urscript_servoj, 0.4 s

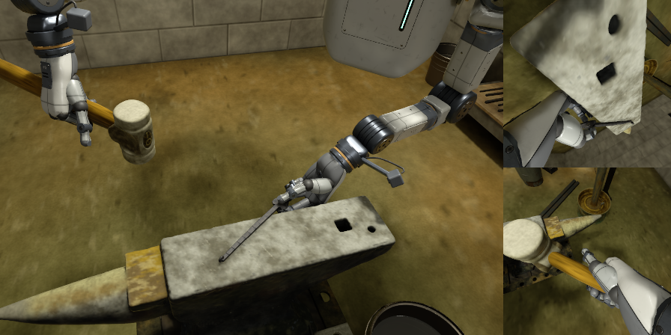R joints 76 51 -66 46 89 -85 2, 501 -365 109, -46 30 -84, 87 -1 -49, 0, tips 63 97 78, 21 32 76, 5 30 63, -11 29 57, -27 33 62. L joints -13 5 -28 110 6 -42 167, 418 -28 -2, 80 -59 3, -5 -1 100, 16, tips 15 -32 124, 23 -64 125, 6 -61 125, -10 -40 65, -22 -40 59. Torso joints 459. Camera 850 93 539, -64 -29 -71, -47 88 6
servoj([1.3185, 0.8854, -1.1547, 0.7944, 1.5570, -1.4835, 0.0357]) # right
rq_move(255) # right
set_thumb([0.063, 0.097, 0.078]) # right
set_index([0.021, 0.032, 0.076]) # right
set_middle([0.005, 0.030, 0.063]) # right
set_ring([-0.011, 0.029, 0.057]) # right
set_little([-0.027, 0.033, 0.062]) # right
servoj([-0.2244, 0.0819, -0.4888, 1.9237, 0.1088, -0.7340, 2.9219]) # left
rq_move(213) # left
set_thumb([0.015, -0.032, 0.124]) # left
set_index([0.023, -0.064, 0.125]) # left
set_middle([0.006, -0.061, 0.125]) # left
set_ring([-0.010, -0.040, 0.065]) # left
set_little([-0.022, -0.040, 0.059]) # left
set_torso([0.459])

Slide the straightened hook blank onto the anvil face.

servoj([1.3204, 0.8967, -1.1353, 0.7886, 1.5891, -1.4925, 0.0195]) # right
set_thumb([0.064, 0.096, 0.079]) # right
set_index([0.022, 0.031, 0.066]) # right
set_middle([0.006, 0.033, 0.057]) # right
set_ring([-0.012, 0.032, 0.050]) # right
set_little([-0.027, 0.034, 0.059]) # right
servoj([-0.2927, 0.0864, -0.4779, 1.9856, 0.1018, -0.7329, 2.8981]) # left
rq_move(193) # left
set_thumb([0.015, -0.028, 0.124]) # left
set_index([0.024, -0.067, 0.125]) # left
set_middle([0.006, -0.065, 0.125]) # left
set_ring([-0.010, -0.041, 0.066]) # left
set_little([-0.021, -0.039, 0.059]) # left
set_torso([0.457])
